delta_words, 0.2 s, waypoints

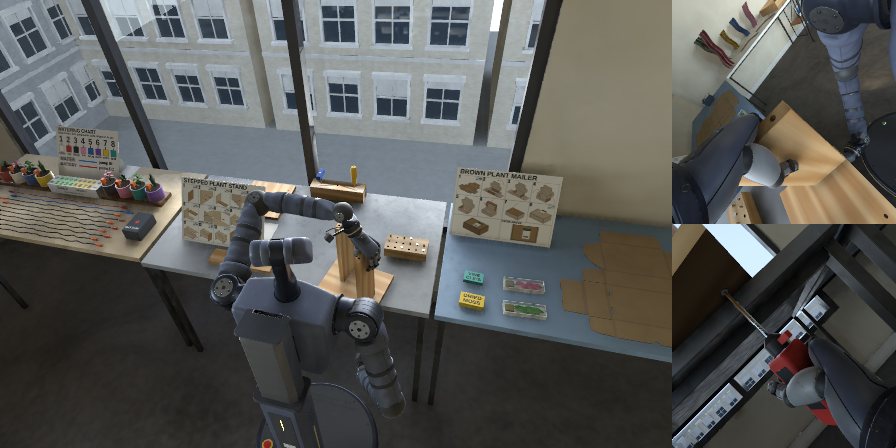R -13 1572 1112, -46 -7 89, 87 -26 43, 0, tips 23 33 125, 21 47 113, 6 33 95, -8 32 95, -26 43 104. L 17 1189 1071, -1 100 2, -79 -2 62, 10, tips 19 -30 124, 21 -56 125, 7 -54 125, -13 -51 122, -27 -52 109. Base. Camera 2225, -5 67 74, 100 8 0

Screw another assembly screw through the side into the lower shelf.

R up 4 away 1 ccw 2 tipright 1t497521495i499486492m501493483r502493490l510492494 L left 2 down 22 away 2 tipnear 1 close 10t504447465i499527484m498514492r501505498l500500500 B500500500
